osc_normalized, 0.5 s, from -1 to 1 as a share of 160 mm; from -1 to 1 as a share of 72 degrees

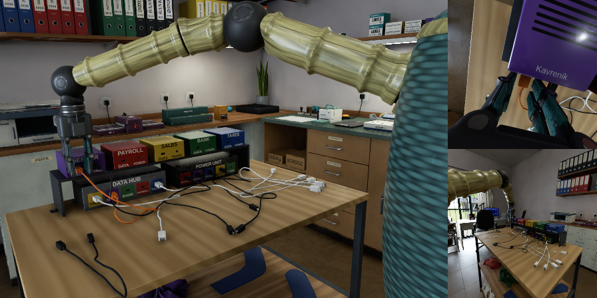R 968 29 146, 0 0 -100, -35 -94 0, 32. Base. Camera 131 565 398, 54 -81 -23, -84 -55 -2

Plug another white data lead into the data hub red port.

[-0.235, -0.079, 0.195, 0.000, 0.001, 0.105, 0.43, 0.000, 0.000, 0.000]
